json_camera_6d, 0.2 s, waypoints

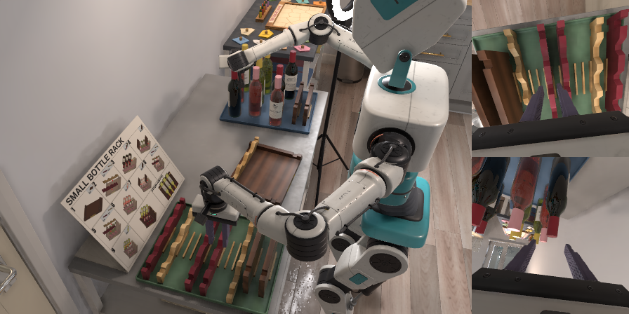R -7 -391 1627, -6 -23 97, -100 6 -4, 72. L -52 253 1202, 1 74 67, -96 -18 22, 33. Base. Camera 1060, -1 -75 -67
{"right": {"position": [-0.007, -0.391, 1.627], "rotation": [0.044, 0.971, 0.236, -0.998, 0.055, -0.044], "gripper": 0.072}, "left": {"position": [-0.052, 0.253, 1.202], "rotation": [-0.287, 0.642, -0.711, -0.958, -0.185, 0.220], "gripper": 0.033}, "base": [0.000, 0.000, 0.000]}

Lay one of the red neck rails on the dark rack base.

{"right": {"position": [-0.007, -0.391, 1.627], "rotation": [0.044, 0.971, 0.236, -0.998, 0.055, -0.043], "gripper": 0.072}, "left": {"position": [-0.052, 0.274, 1.221], "rotation": [-0.287, 0.642, -0.711, -0.958, -0.185, 0.219], "gripper": 0.033}, "base": [0.000, 0.000, 0.000]}
